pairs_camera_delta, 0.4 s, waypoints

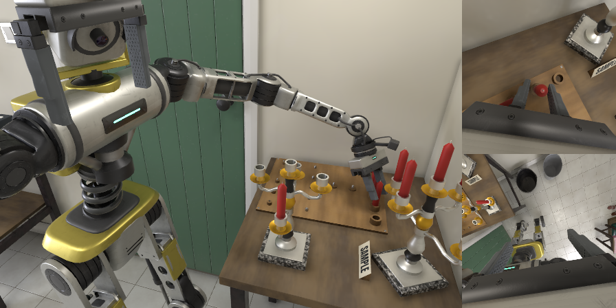R -139 -68 363, 4 87 50, -45 46 -76, 110. L 432 114 957, 32 95 4, -83 30 -47, 35. Base. Camera 648, -3 -87 -50

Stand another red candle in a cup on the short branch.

R: position x=+0 y=+1 z=+0 | L: position x=+0 y=-4 z=-2 grip=-24 | base forward=+0 left=+0 turn_left=+0.0
